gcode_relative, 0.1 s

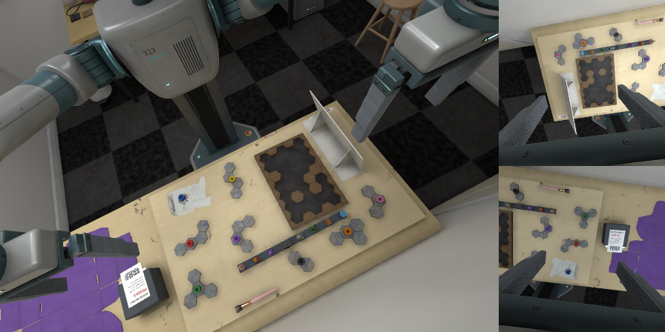R 664 -278 1303, 0 0 -100, 0 -100 0, 128. L 678 289 1371, 0 0 -100, 0 -100 0, 128. Base. Camera 792 26 1700, -40 4 -91, 42 90 -14

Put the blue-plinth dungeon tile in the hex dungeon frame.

M100 (base) 5.2 -7.2 0.3
